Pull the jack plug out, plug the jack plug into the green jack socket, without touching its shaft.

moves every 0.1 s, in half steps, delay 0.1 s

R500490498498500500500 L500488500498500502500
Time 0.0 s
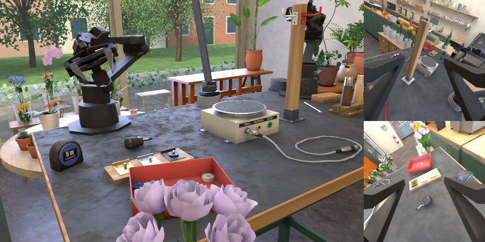C517 R446526443545542422412535468066 L609493539453521414412477542066

R512490496492492510500
R534486495484478524500
R558484493475462540500
R572486493469450551500
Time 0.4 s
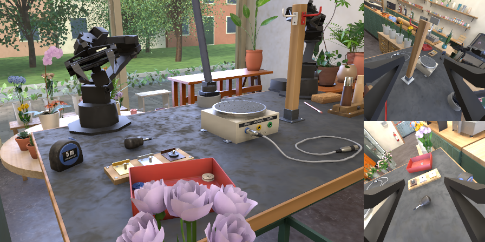C517 R450527442548544424412524459066 L609493539453521414412477542066

R572484491463444557500
R570488489459442563500
R570490489455438565500
R572490489451434565500
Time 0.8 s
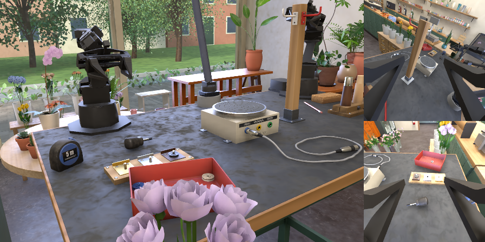C517 R461528442556548433429486431066 L609493539453521414412477542066

R572490489449430563500
R572490489447426561500
R572492491445424561500
R574492491443420559500
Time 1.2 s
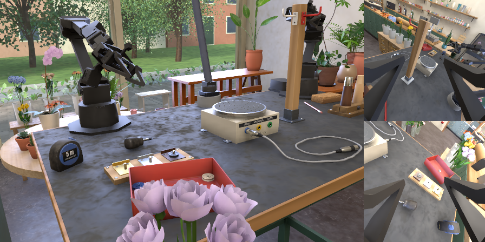C517 R472530442563554444475445420066 L609493539453521414412477542066

R576492493441414559500
R576492493437412557500
R576492493435408553500
R576492493433406551500
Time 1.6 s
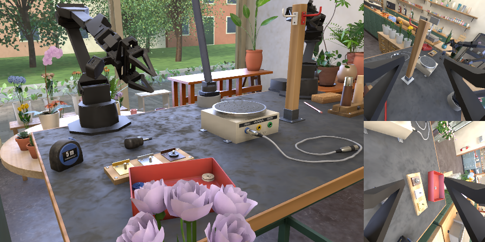C517 R483532442567560457535423447066 L609493539453521414412477542066

R576490493431402549500
R576490493429400547500
R576492493425396543500
R576494493423394541500
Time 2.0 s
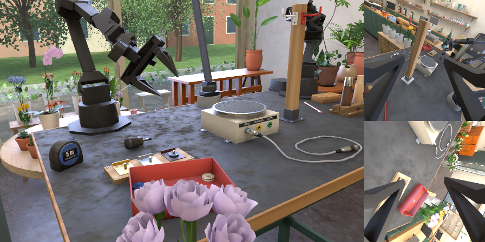C517 R493533441569567472571430509066 L609493539453521414412477542066

R576494493423390537500
R576494495423390533500
R576494493425388529500
R576494493426388525500
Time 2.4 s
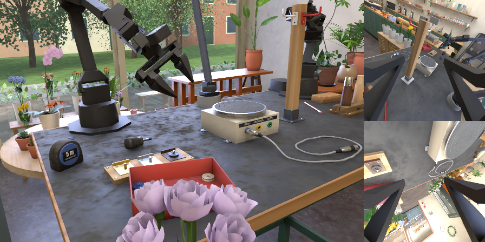C517 R504535441567572486555463575066 L609493539453521414412477542066

R576494493426388521500
R576494495428386517500
R574494495430386515500
R574494493430388511500
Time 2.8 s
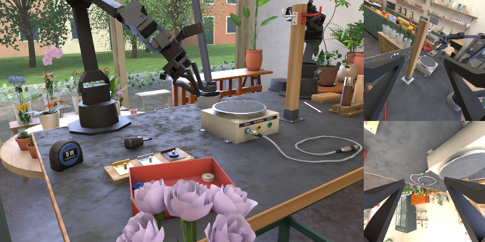C517 R515537441563578498498504600066 L609493539453521414412477542066

R574494493432388507500
R574494493436390505500
R574496495438392501500
R574496495442394499500
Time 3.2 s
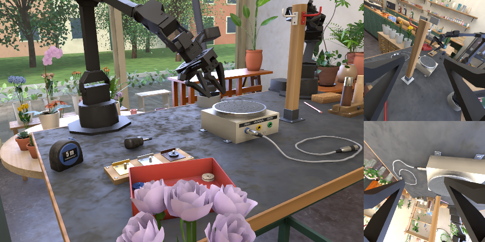C517 R525539440557582508440535572066 L609493539453521414412477542066

R574496495444396497500
R574496495448400495500
R574496495452404495500
R574498495454408493500
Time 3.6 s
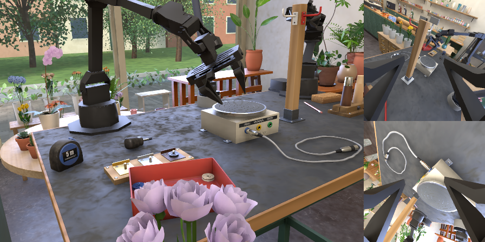C517 R535542439550585515414548516066 L609493539453521414412477542066

R574500497458412491500
R572502497462416491500
R570506497468430491500
R570508497476448492500
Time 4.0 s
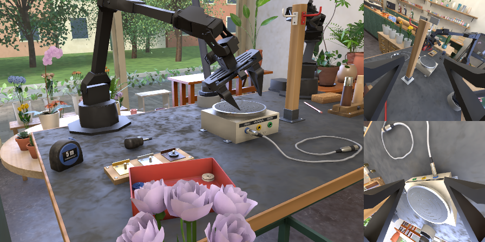C517 R545545439544588520419548466066 L609493539453521414412477542066

R568514497484470494500
R566518495490486494500
R562522495
R558524495
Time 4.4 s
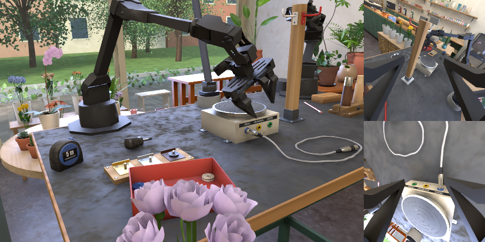C517 R554551439542588521425547454066 L609493539453521414412477542066

R546516495
hold
R522486496
hold
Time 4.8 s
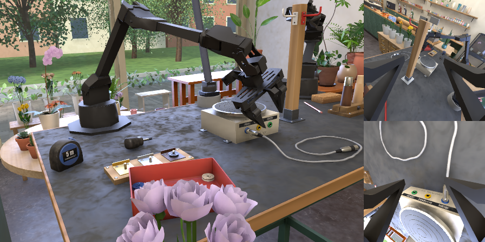C517 R558556438542588521425547453066 L609493539453521414412477542066

R514476496498502494485
R496472496498500494500
R470468495500498494475
R444474497504498494500
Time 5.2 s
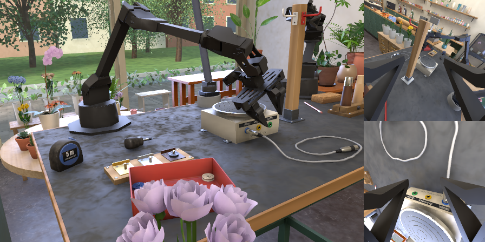C517 R557558439541589522425546452043 L609493539453521414412477542066

R430478493504498494500
R444504499506498496500
R470540515508498500500
R496552526506496502500
